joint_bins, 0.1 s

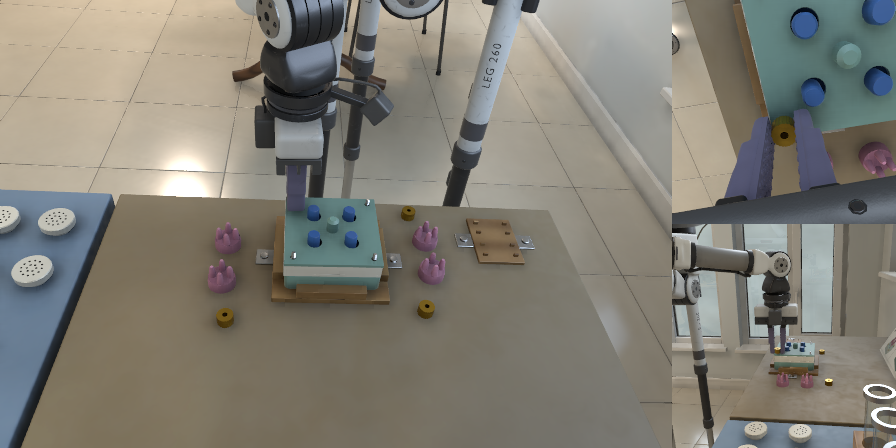R joints 69 108 -86 126 -72 82 122, 620 -22 68, -1 1 -100, 91 42 0, 17. Torso joints 515. Base. Camera 1074 155 489, -70 -19 -69, -33 94 8

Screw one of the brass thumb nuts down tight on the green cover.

129 132 126 128 130 124 155 74 128 128 128 128
